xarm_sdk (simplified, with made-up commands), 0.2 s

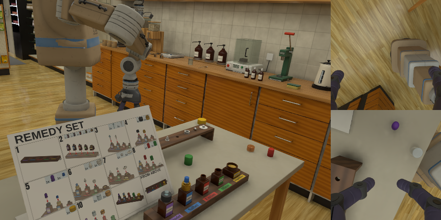R 231 -338 134, 0 0 -100, -72 69 0, 33, tips 0 -25 146, 0 25 147. L 345 323 417, 0 0 -100, 0 -100 0, 126, tips 0 75 146, 0 -74 147. Base. Camera 114 -1338 547, 24 91 -33, 97 -23 6
right.set_servo_cartesian([230.7, -338.4, 133.5, 180.0, 0.0, -133.7])
right.set_gripper_position(225)
right.move_thumb(0.0, -25.3, 146.1)
right.move_index(0.0, 24.7, 146.6)
left.set_servo_cartesian([344.9, 323.4, 417.4, 180.0, 0.1, 0.1])
left.set_gripper_position(850)
left.move_thumb(0.0, 74.5, 146.0)
left.move_index(0.0, -74.1, 146.5)
base.move(0.0, 0.0, 0.0)

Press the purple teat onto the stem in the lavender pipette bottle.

right.set_servo_cartesian([217.7, -348.8, 114.3, 179.9, -0.1, -133.5])
right.set_gripper_position(229)
right.move_thumb(0.0, -25.6, 145.5)
right.move_index(0.0, 25.4, 146.4)
left.set_servo_cartesian([344.8, 323.3, 417.4, 180.0, 0.1, 0.1])
base.move(0.1, 0.0, 0.0)
